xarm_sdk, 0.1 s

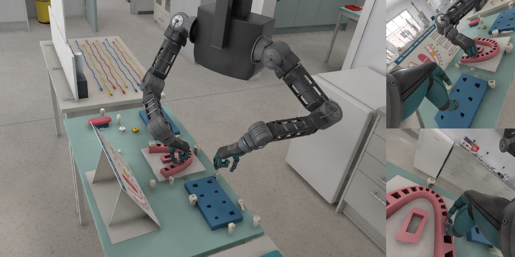R 390 41 65, 0 0 -100, -74 67 1, 12, tips 12 24 124, 20 59 126, 6 44 70, -10 41 63. L 419 280 170, 1 -1 -100, -51 86 -1, 28, tips 15 -17 124, 15 -77 125, 6 -44 74, -10 -40 66. Base. Camera 1443 750 1082, -71 -44 -55, -58 81 9
right.set_servo_cartesian([390.3, 40.5, 64.6, 179.7, -0.1, -132.3])
right.set_gripper_position(108)
right.move_thumb(12.1, 24.3, 124.4)
right.move_index(19.7, 58.8, 125.6)
right.move_middle(6.3, 44.2, 70.4)
right.move_ring(-9.9, 41.1, 62.5)
left.set_servo_cartesian([418.9, 279.6, 170.3, -179.4, 0.4, -149.3])
left.set_gripper_position(249)
left.move_thumb(14.7, -17.0, 124.3)
left.move_index(14.9, -76.7, 125.1)
left.move_middle(6.0, -43.6, 74.5)
left.move_ring(-9.9, -40.1, 65.9)
base.move(0.0, 0.0, 0.0)

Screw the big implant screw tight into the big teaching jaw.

right.set_servo_cartesian([390.1, 40.7, 64.5, 179.7, 0.0, -132.3])
right.set_gripper_position(31)
right.move_thumb(1.3, 31.0, 124.5)
right.move_index(28.8, 52.8, 125.8)
right.move_middle(6.3, 44.1, 69.5)
right.move_ring(-9.9, 41.1, 61.7)
left.set_gripper_position(252)
left.move_thumb(14.9, -17.0, 124.3)
left.move_index(14.6, -76.1, 125.1)
left.move_middle(6.0, -43.6, 74.6)
left.move_ring(-9.9, -40.0, 66.2)
